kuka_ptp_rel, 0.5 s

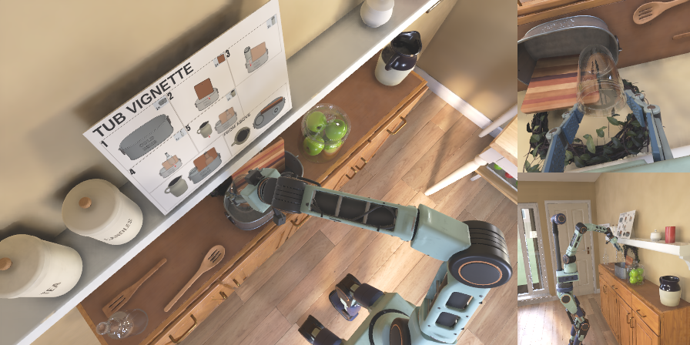R joints 53 28 75 97 -46 48 34, 631 35 285, 54 3 -84, -4 100 1, 81. Torso joints 400. Base. Camera 384 212 1154, 26 -25 -93, -70 -72 0

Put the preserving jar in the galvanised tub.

PTP_REL {A1 -3.62, A2 0.76, A3 -5.99, A4 5.46, A5 -4.04, A6 -6.50, A7 4.83}
GRIP(71.5)
